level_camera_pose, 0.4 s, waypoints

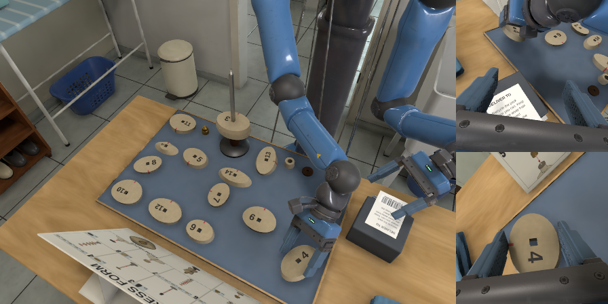R 128 751 271, -43 71 -55, -54 29 79, 73. L 341 667 389, -81 55 -21, -25 0 97, 93. Base. Camera 821, -4 78 63, 100 5 0
R532688318457571445446529579073 L585667347419555479475500597093 B500500500

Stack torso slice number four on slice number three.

R533683322470582451509553584068
